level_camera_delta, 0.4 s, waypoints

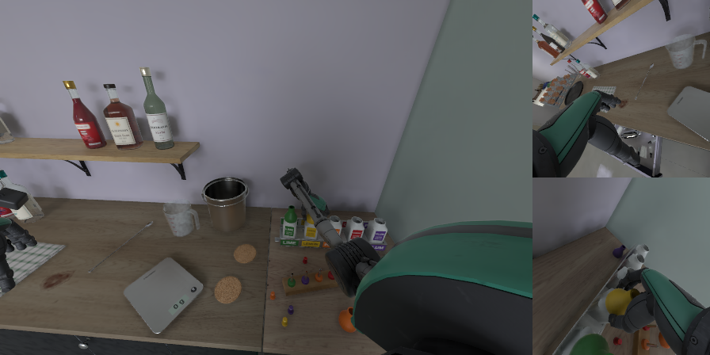R 191 517 594, 0 100 0, 100 0 7, 45, tips 16 16 124, 25 76 125, 6 77 125, -10 42 56, -22 41 51. L -500 335 251, 0 100 0, 58 0 -81, 96, tips 15 12 123, 21 -106 124, 4 -106 125, -13 -107 122, -28 -104 102. Base. Head -36 29. Camera 656, 0 49 87, 100 0 0

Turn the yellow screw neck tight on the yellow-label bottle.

R500499499500498500505t500497500i500503500m500503500r500500500l500500500 L501499499 B500500500
